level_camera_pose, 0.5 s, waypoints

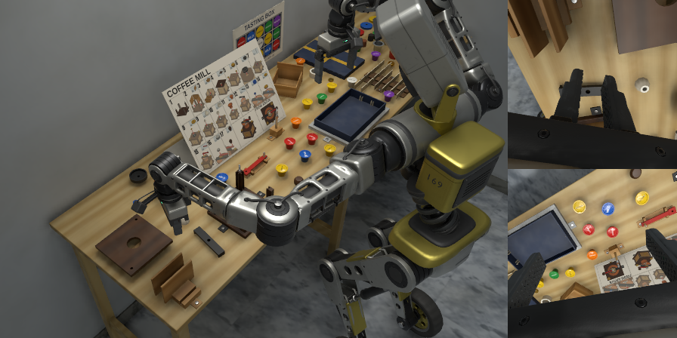R 226 785 1194, 0 100 0, -81 0 -59, 110. L -201 1006 817, 0 100 0, -42 0 91, 22. Base. Camera 1140, 0 70 71, 100 0 0
R557696548500600500419500441110 L450751454500600500458500591022 B500500500

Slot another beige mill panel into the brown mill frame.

L450756425500600500423500563022
